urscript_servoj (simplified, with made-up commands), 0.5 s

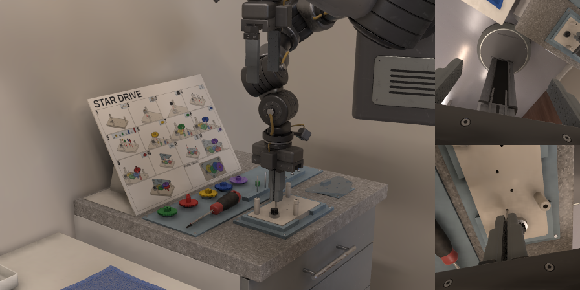R joints 75 32 -117 119 -64 -27 101, 360 -222 56, 0 0 -100, -96 29 0, 3. L joints 119 5 -86 133 -74 25 -137, 314 39 394, 0 0 -100, 0 -100 0, 110. Torso joints 925. Camera -27 1119 593, 35 -89 -29, -93 -37 0
right: servoj([1.3173, 0.5528, -2.0472, 2.0761, -1.1186, -0.4796, 1.7631])
right: rq_move(249)
left: servoj([2.0698, 0.0844, -1.5038, 2.3252, -1.2872, 0.4278, -2.3910])
left: rq_move(0)
set_torso([0.925])

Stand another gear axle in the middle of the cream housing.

right: servoj([1.3082, 0.5530, -2.0488, 2.0649, -1.1099, -0.4818, 1.7488])
right: rq_move(223)
left: servoj([2.0707, 0.0850, -1.5030, 2.3258, -1.2871, 0.4290, -2.3906])
